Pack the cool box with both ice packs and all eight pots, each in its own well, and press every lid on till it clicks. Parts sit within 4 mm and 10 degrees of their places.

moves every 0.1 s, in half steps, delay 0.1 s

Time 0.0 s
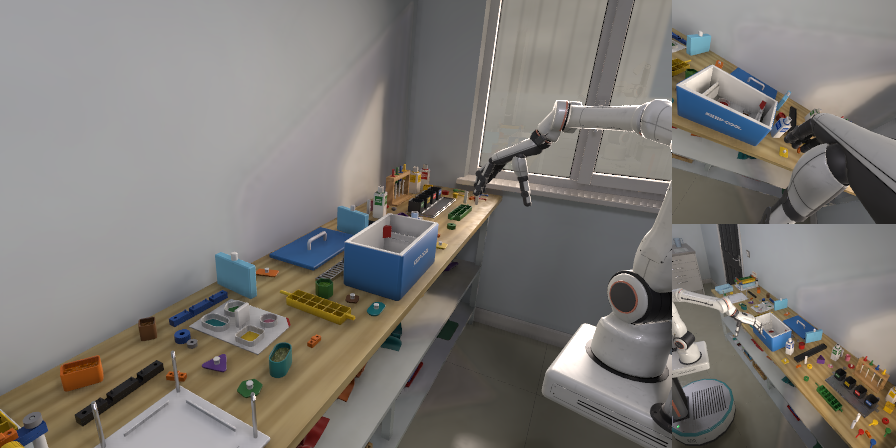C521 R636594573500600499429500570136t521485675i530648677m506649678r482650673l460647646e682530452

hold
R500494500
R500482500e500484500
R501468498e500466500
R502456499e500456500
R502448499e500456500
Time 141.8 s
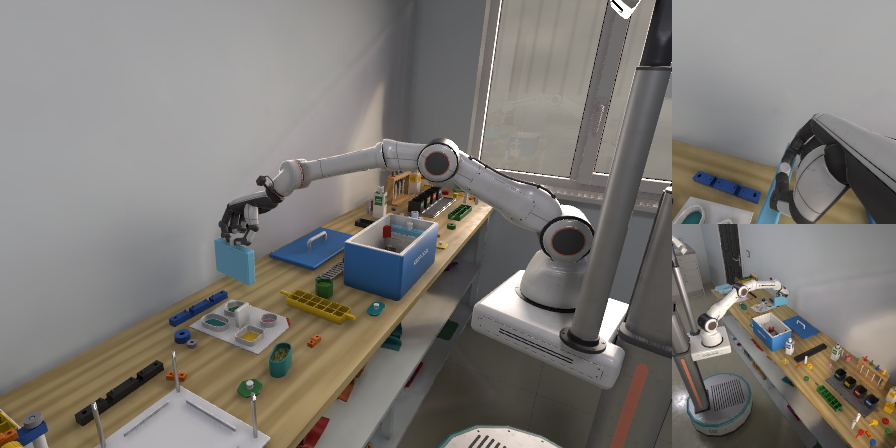C521 R424622543471589464419497559005t525547655i525582657m509564589r486560579l469560572e570551516

R547374503500496500500
R572388504
R592414505501496498500
R609442506499496498500
R623464506499494498500
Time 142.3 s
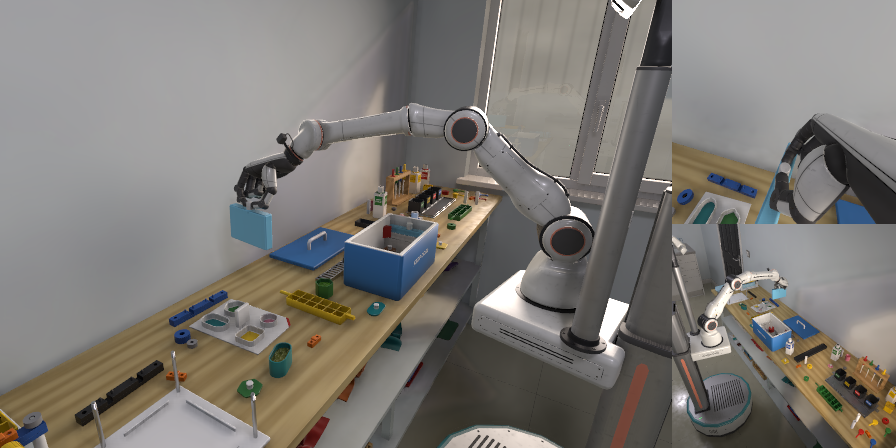C521 R441598544471589464418496557005t525547655i525582657m509564589r486560579l469560572e583533514

R633480506
R635492507499494496500
R638498506499494496500
R638500506499494496500
R637500507499494496500
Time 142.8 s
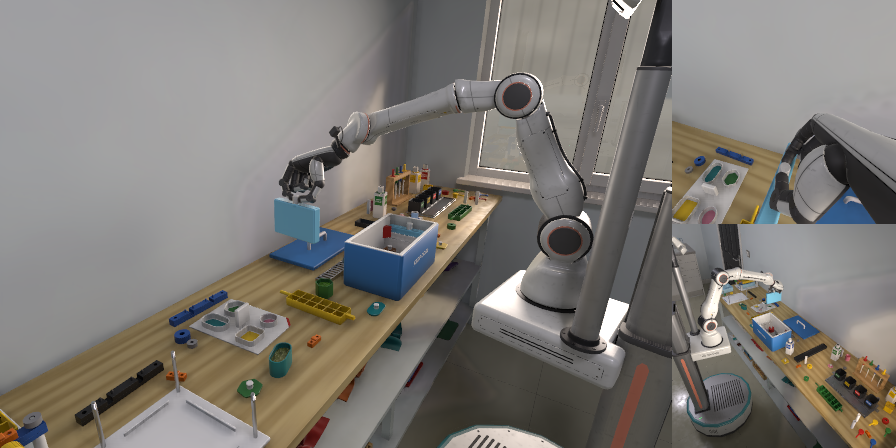C521 R479594545472589463416496554005t525547655i525582657m509564589r486560579l469560572e615511507

R637500507499494496500
R637500507
R637500507499494496500
R633502506
R625502506
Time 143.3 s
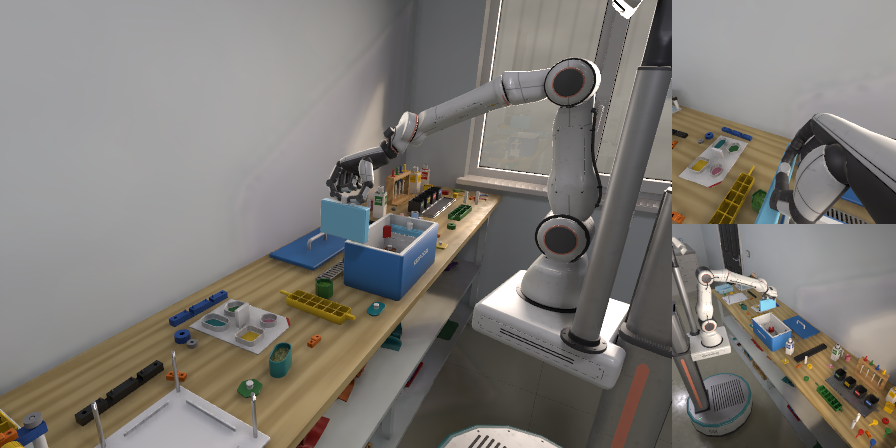C521 R515594547473589463415496552005t525547655i526582657m509564589r486560579l469560572e638504496

R611502504497496495500
R584500503
R555502503499496496500
R527500501
R508500500
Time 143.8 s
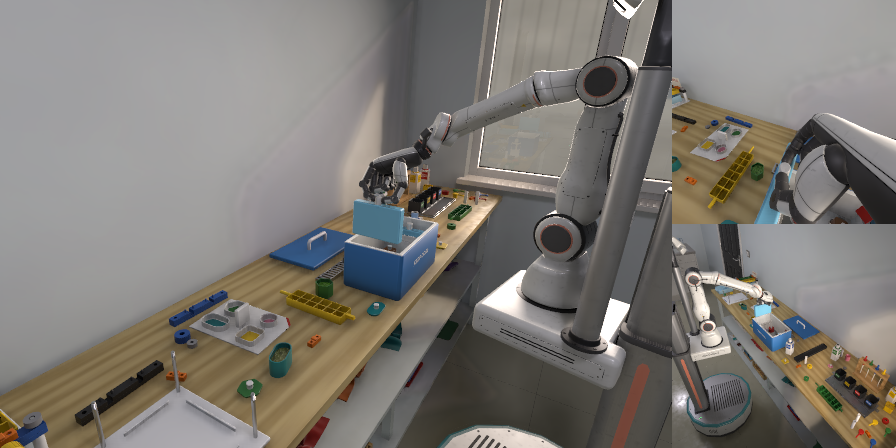C521 R534595547475589462414497551005t525547655i526582657m509564589r486560579l469560572e647504488

hold
hold
hold
hold
R502498501
hold
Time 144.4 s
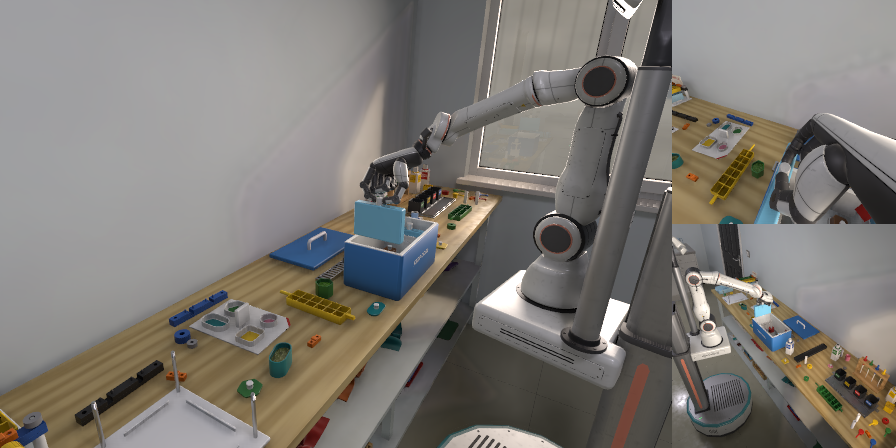C521 R534595547476589462414498550005t525547655i526582657m509564589r486560579l469560572e647504488

hold
R503506503499498504500
R505516505
R505524504499498504500
R503526503
R504526501501500502500
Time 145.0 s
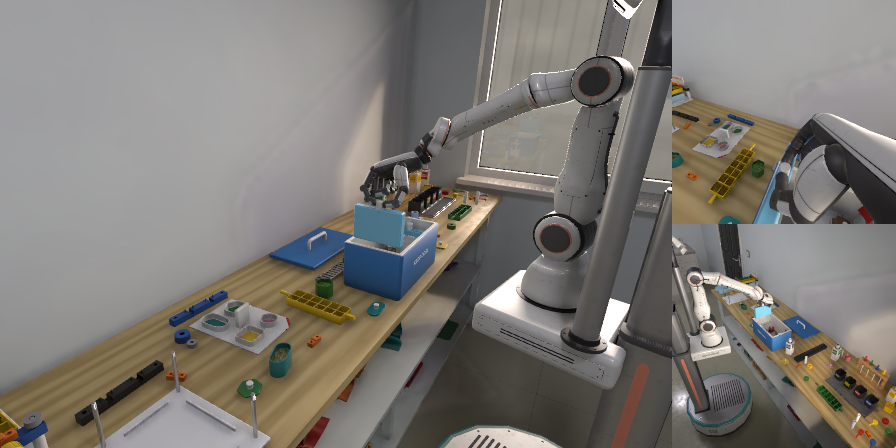C521 R534599548475588461413497549005t525547655i526582657m509564589r486560579l469560572e645504490

R504522501
R502510499
R502500501
hold
hold
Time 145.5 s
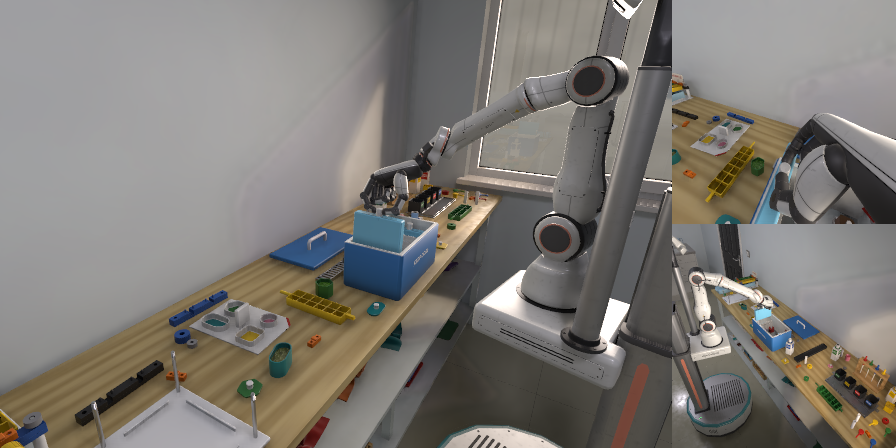C521 R534604548474588461413496549005t525547655i526582657m509564589r486560579l469560572e644504491

hold
hold
R501494498
hold
hold
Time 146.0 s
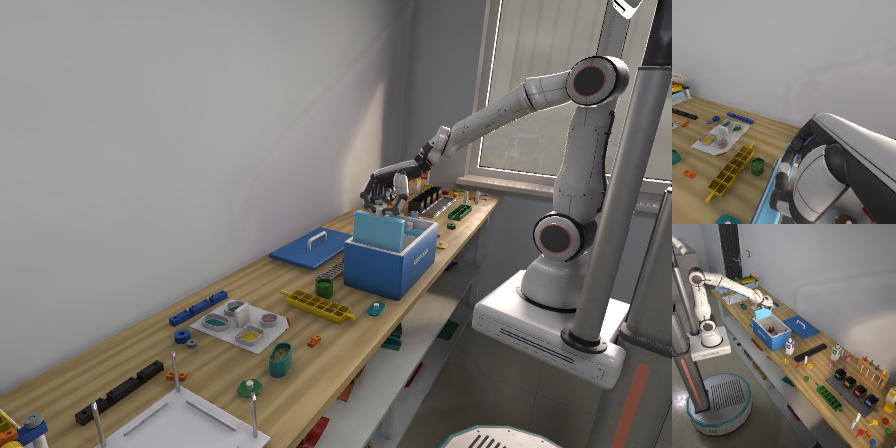C521 R534604548474588461413496549005t525547655i526582657m509564589r486560579l469560572e644504491

hold
R501510496
R498526493499498502500
R496538491
R497542495
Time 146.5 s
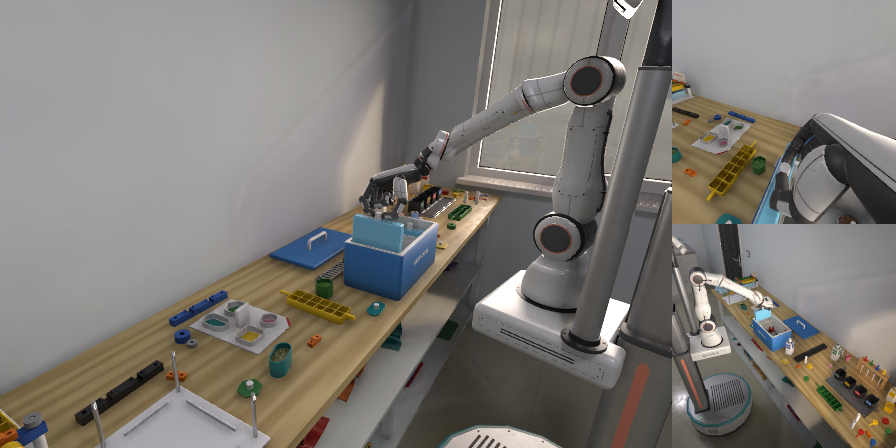C521 R533609546474588461412495548005t525547655i526582657m509564589r486560579l469560572e642504493

R501540498500500500500
R502534499
R502526501
R502516501
R502508499
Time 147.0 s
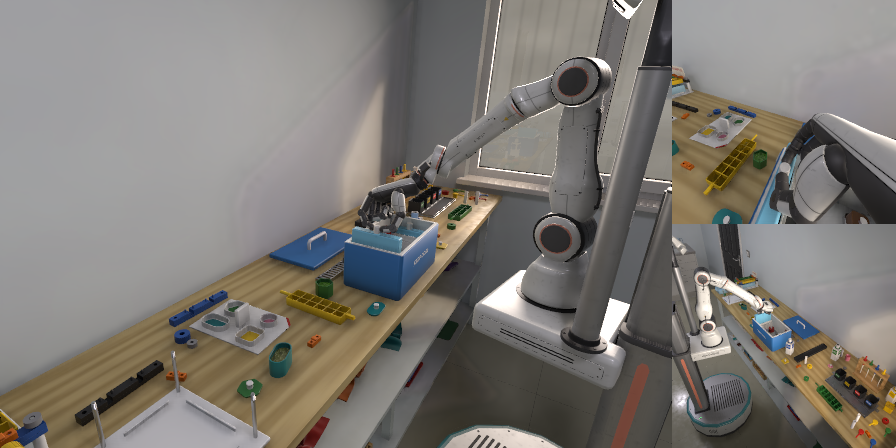C521 R533618546474588461412496548005t525547655i526582657m509564589r486560579l469560572e638504498

hold
hold
R502496501
R502500501
R502516501502500499500
R504536501503502497500
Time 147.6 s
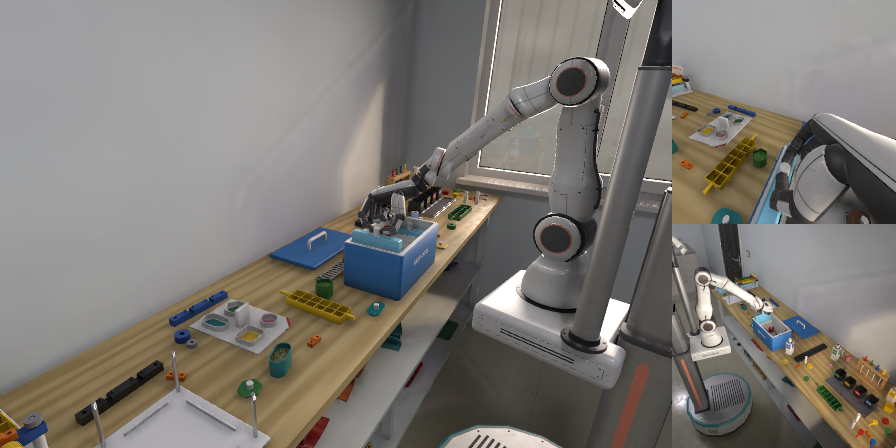C521 R533619546474588461412495548005t525547655i526582657m509564589r486560579l469560572e637505499

R504550501502502499500
R503552503
R503544503
R504536501
R502526499
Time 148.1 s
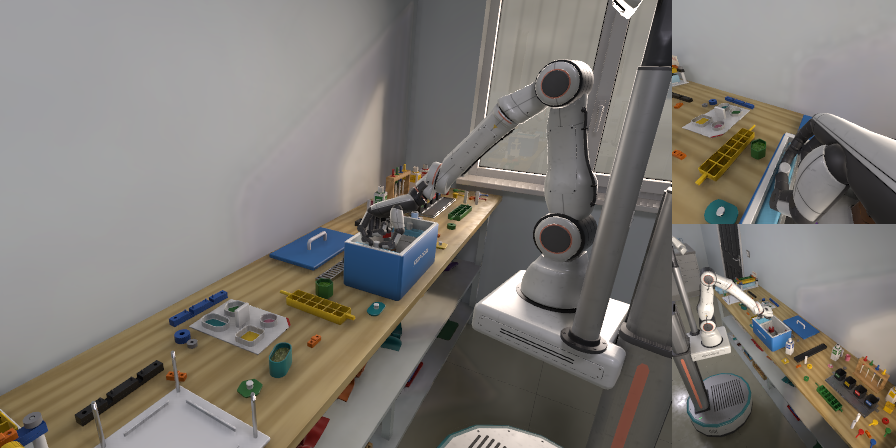C521 R533633547475589462413496548005t525547655i526582657m509564589r486560579l469560572e630506505

R502520501
R502514501
R502508501
R504504499
hold
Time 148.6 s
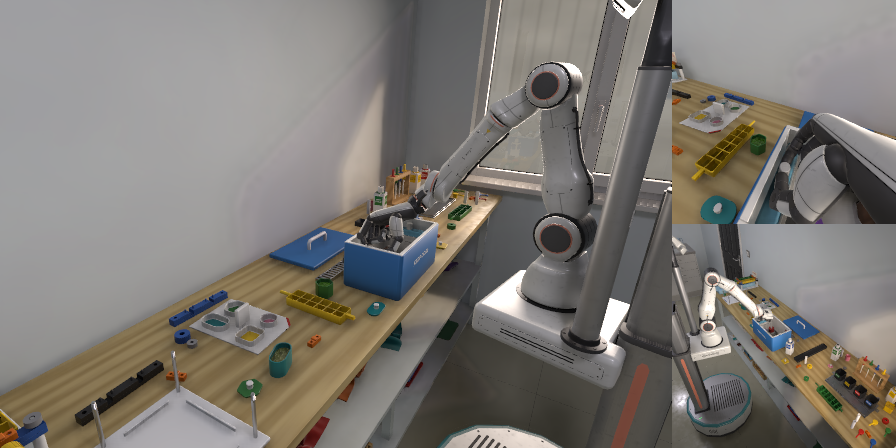C521 R533637547475589463413495549005t525547654i526582657m509564589r486560579l469560572e628507508

hold
R502496501
hold
hold
hold
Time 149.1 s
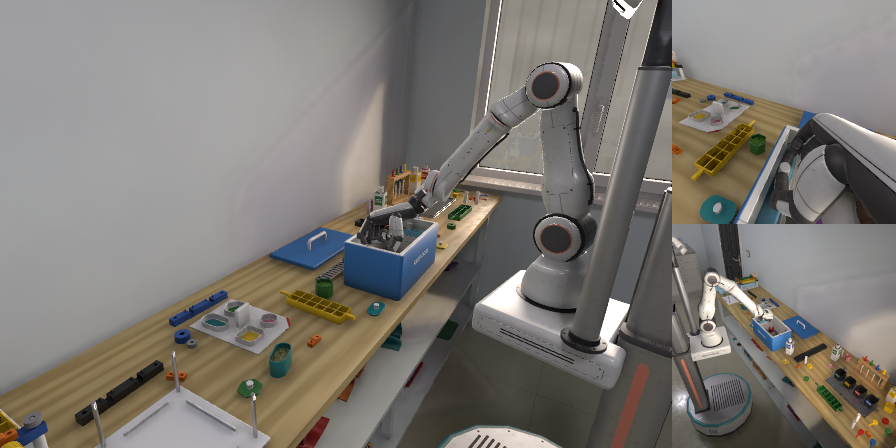C521 R533637547475589463413496549005t525547654i526582657m509564589r485561579l469560572e628507508

Rt501518491r499501500
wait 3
R502500499t501513494i503488494
R505504497t500504498i501496498
R505506497t500499500i499500500r501500500l499500500
R505506497t500498500i499501500
Rt500497500i500501500
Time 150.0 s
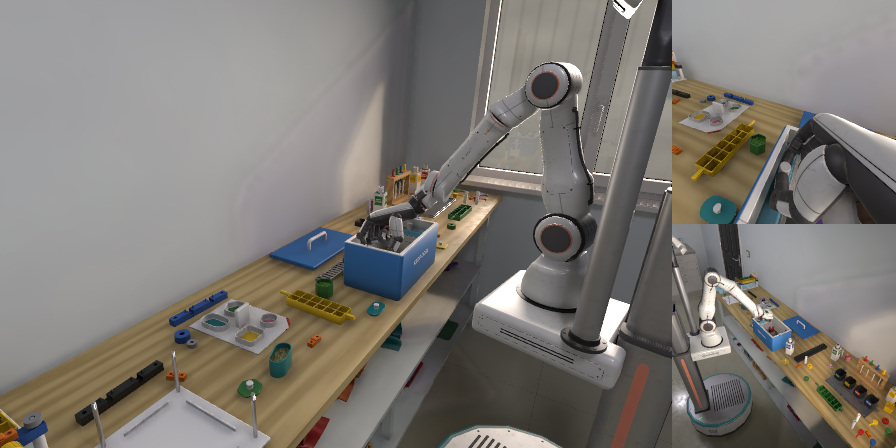C521 R533637547475589463413495549006t525546654i525584657m509564589r486561580l468560572e628507508

Rt500497500i500502499
Rt500495501i500503500r499500500l501500500
Ri499503500
Rt499496501
Rt499496501i499500500
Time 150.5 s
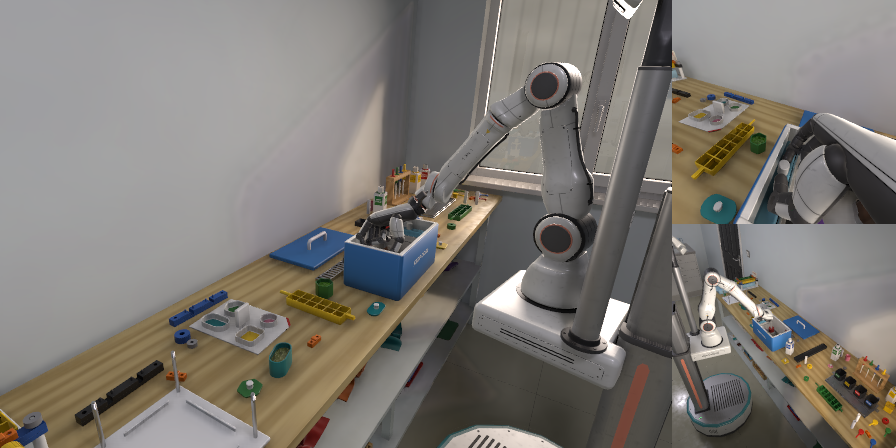C521 R534638547475589463413496549012t526542654i525588657m509564589r486561580l468560572e628507508

Ri500499500
Rt498497501
R502494499
R499472498
R491448493t499500501i500501500m500500501r500500501l501500501
R470426481t501503500i500502500m500499502r500499502l501499502
R449422469t501504500m500499508r500498506l501498505
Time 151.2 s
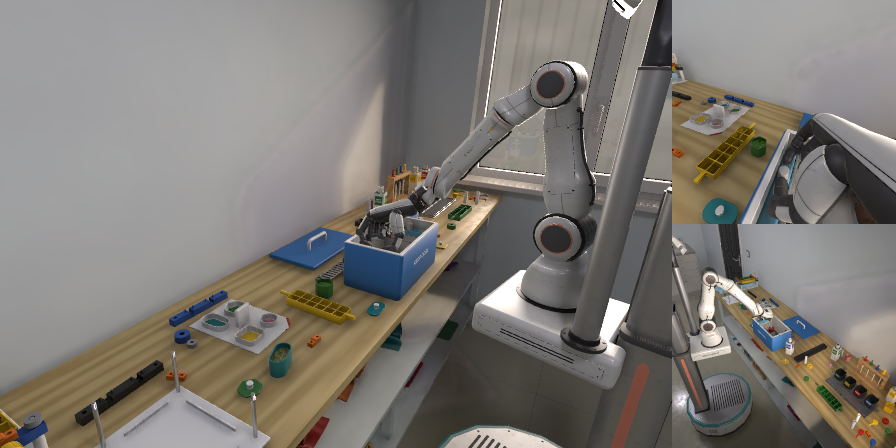C521 R533632546474589463413495549015t524540655i525587657m509564589r486561580l468560572e631506504

R424434454505500495500i500501500m500499508l501497507
R411454448510500493500t500502500m500500509l501499505
R409472447512500493500m499499508r500497505l500501504
R413482448512500493500m499500503r500497505l501500502
R424490454512500495500m500500503r500498504l500500502
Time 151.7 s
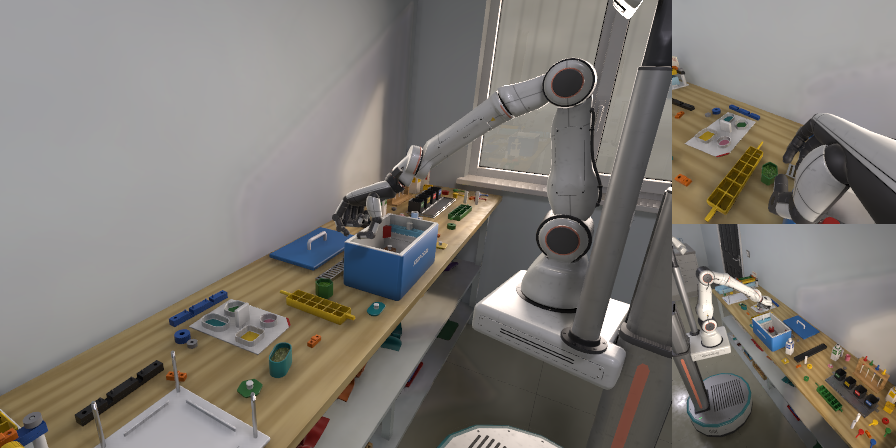C521 R510618534480593469412497548010t525544655i525589657m509562603r486557588l469558580e630505498

R431494458511500497500m500500502r500500503l500499502
R438496462509502496500m500500503r500501502l500500502
R438496462510502494500r500501502l501499501
R436496461509500496500r500501502l501499501
R432498460509500496500l501499501
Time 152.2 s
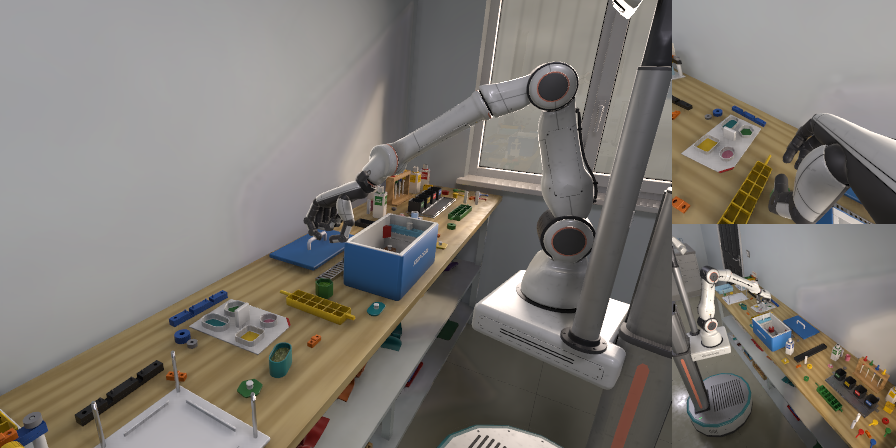C521 R492617523486597479412498548010t525544655i525589657m509562605r486556593l469556583e618508498

R438498464507502496500l501499501
R447498468507502498500
R467498478
R488498492502500501500
hold
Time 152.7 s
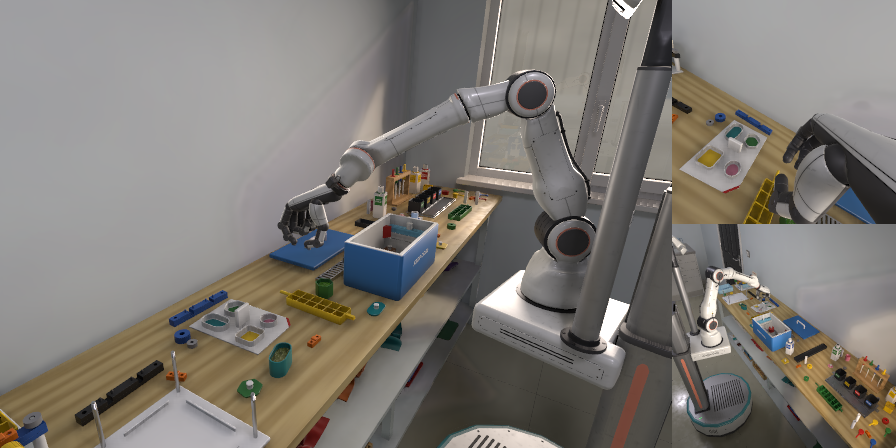C521 R478617516490598485412499548010t525544655i525589657m509562605r486557594l470555584e608512497

R504496501
hold
Rt500499502i499502503m500500502
Rt500489512i498516515m499499517
Rt499467522i502536522m498519549
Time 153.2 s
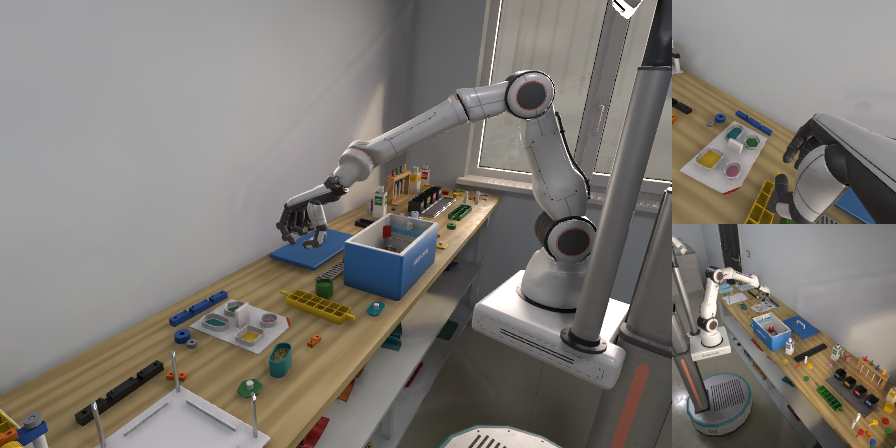C521 R478617516490598485412498548012t525543656i524592660m509561607r486557594l470555584e609512497

Rt498451518i508549515m497563566
Rt498460508i507534504m499577549
Rt498475499i507519498m502558519
Rt499489498i504508498m503532502
hold
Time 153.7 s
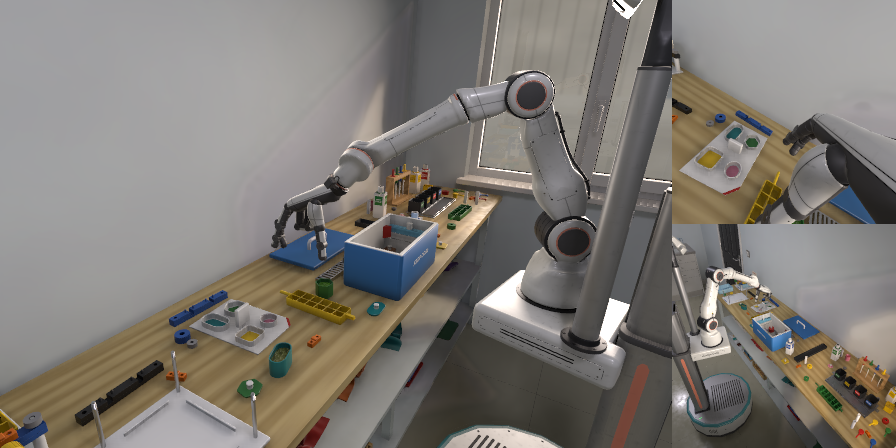C521 R478617516490598485412498548133t522488676i532646678m508639678r486557594l470555584e609512497

hold
R502498501t500502500i500499500m500500499
R493498496t499507501i500494501m500494500
R482498489t499512501i500489501m500488500
R472496482t500515500i500486500m500488500
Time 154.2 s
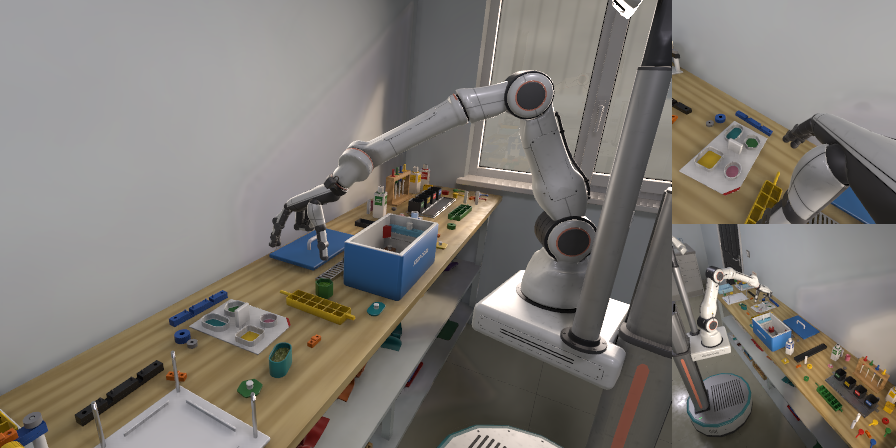C521 R476617515490598485412498548133t521490676i534644678m509645678r486557594l470555584e607512497

R465498478t500512500i500488500m500488500
R458498474502500499500t500511500i500489500m500488500
R456498473505500497500t500513500i500487500m500488500
R458498474507500498500t500513500i500488500m500488500
R460500474t500511500i500488500m500488500
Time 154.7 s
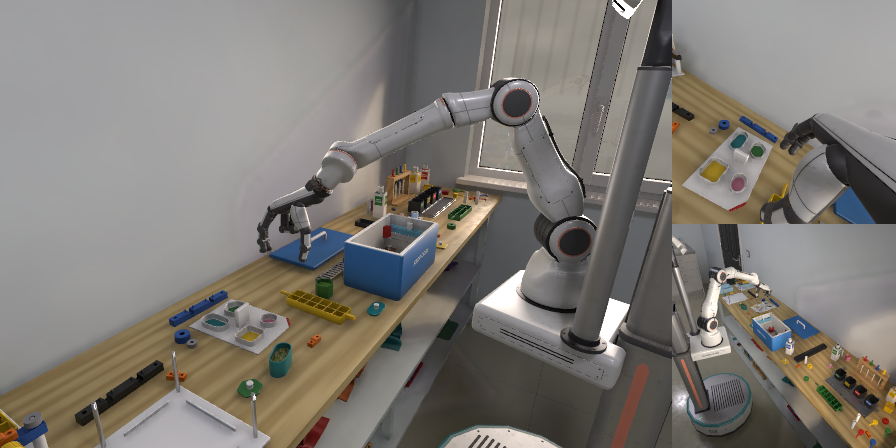C521 R465617509492599487412499548090t521512677i534622678m509624678r486557594l470555584e597518495

R458504474504500499500t500510500i500488500m500488500
R457508475507500498500t500509500i500488500m500488500
R457510475507500498500t500509500i500488500m500488500
R460512474505500497500t500509500i500488500m500488500
R461516477505500497500t500509500i500488500m500488500
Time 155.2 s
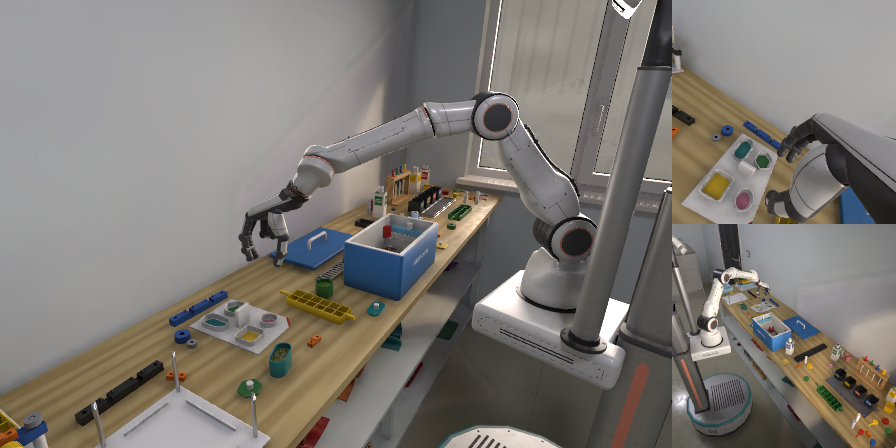C521 R453620502495600492412500548055t521527677i534603678m509604678r486557594l470555584e586526492

R463522477507500498500t500509500i500488500m500488500
R467528478507500498500t500510500i500495500m500490500
R471534479506500500500t500510500i500495500m500495500
R477540485504500499500t500502499m500498499r500500499
R482542489504500499500t501510497i499491498m500493498r500501497l500501498
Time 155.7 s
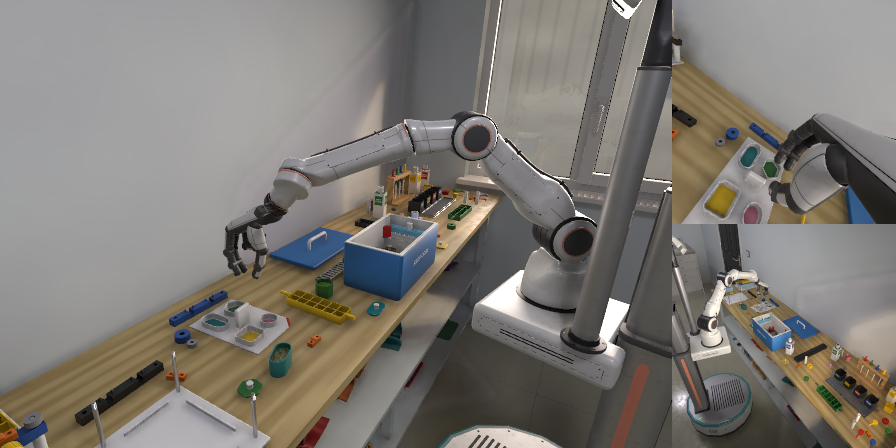C521 R443628497499600498412500548026t521542677i534590678m509589678r486557594l470555584e575537489

R488544492t500502500i500499500m500499500r500501500l500500501
R493540494502500501500t500509499i499496499m500497499r500500499l500500499
R499530498t499496502i500504501m500503501r500500502l500500501
R502520499t499498501r500500501
R502508499i501503501
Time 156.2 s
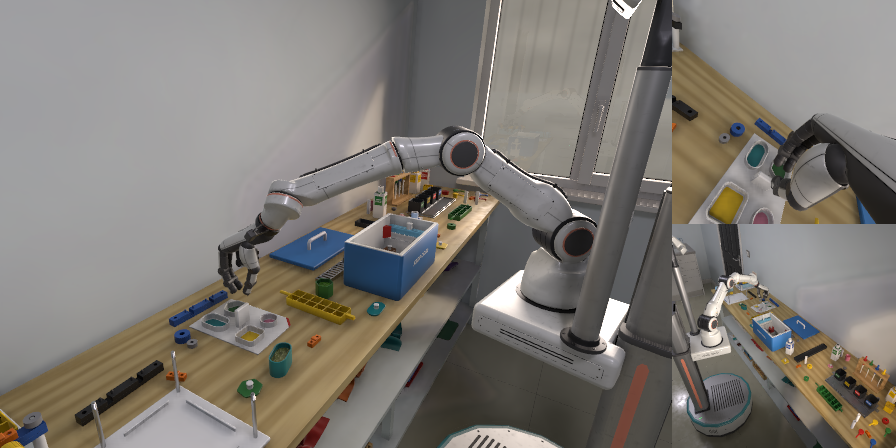C521 R440639495500600500412500548019t521546676i533586678m509587677r486557593l470556584e571543488

R502502501
hold
hold
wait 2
R504496499
hold
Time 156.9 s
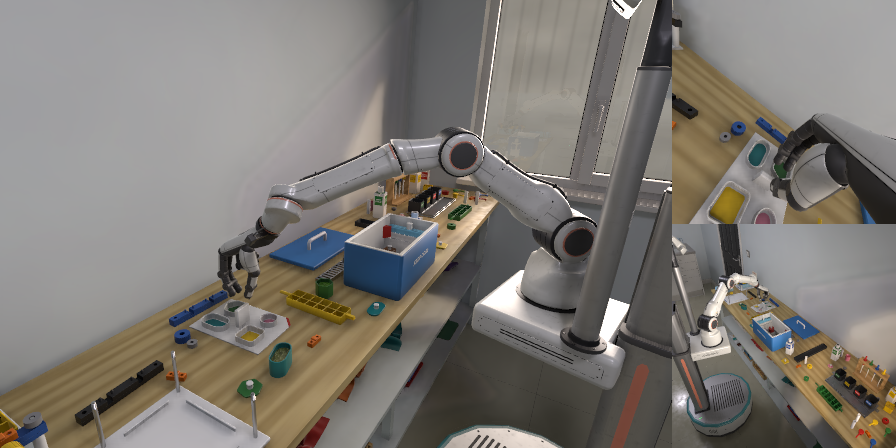C521 R440640495500600500412500548022t521545677i534588678m509588678r486557594l469556584e571543488

R504496501
hold
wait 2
R502514501
R502532501
R504544501
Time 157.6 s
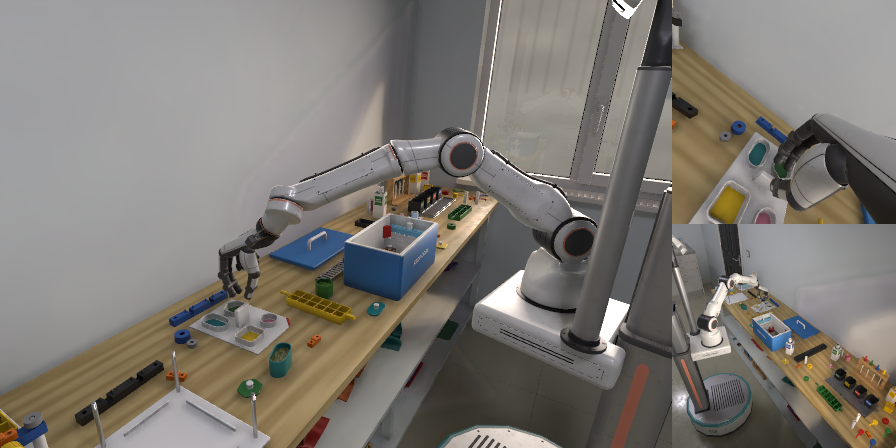C521 R440642496500600500412500548022t521545677i534588678m509588678r486557594l469556584e571543488

R504544501
R504540501
R502534501
R502522501
R502514499
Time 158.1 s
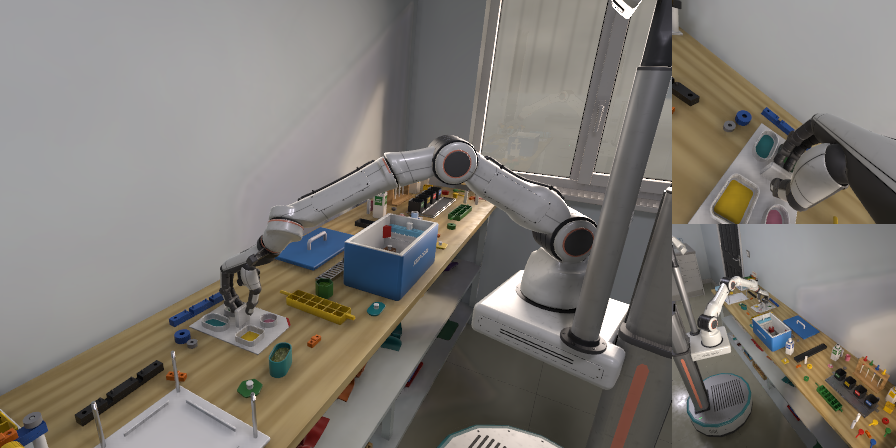C521 R440654496500600500412500548022t521545677i534588678m509588678r486557594l469556584e568548488

hold
hold
R504496501
Rt500503500i500496500m500498500
Rt500505500i500494500m500495500
Rt500505500i500494500
